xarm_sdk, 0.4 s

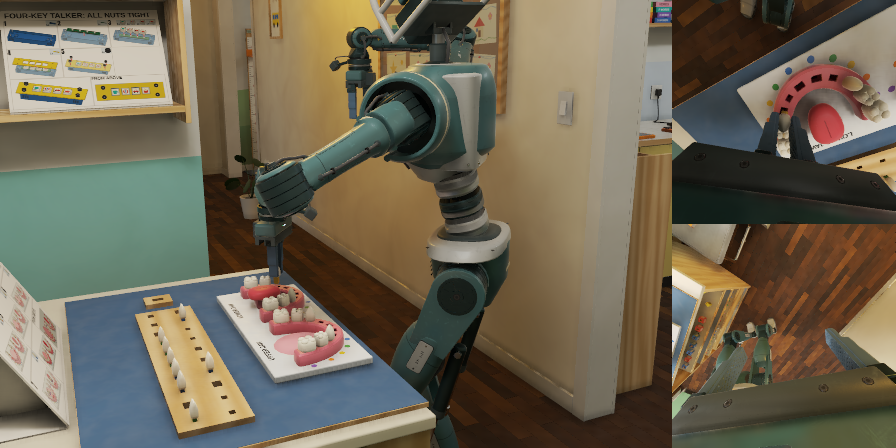R 335 -345 1165, 0 0 -100, 0 -100 0, 110. L 343 230 869, 0 -1 -100, -7 100 -1, 16. Base. Camera -327 1579 1371, 35 -90 -26, -93 -36 -2
right.set_servo_cartesian([334.7, -344.6, 1164.8, -180.0, 0.0, 0.0])
right.set_gripper_position(850)
left.set_servo_cartesian([343.3, 230.3, 868.7, -179.6, 0.0, -176.0])
left.set_gripper_position(121)
base.move(0.0, 0.0, 0.0)

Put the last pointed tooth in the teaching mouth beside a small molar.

left.set_servo_cartesian([343.7, 229.7, 849.1, -179.5, 0.0, -176.2])
left.set_gripper_position(75)
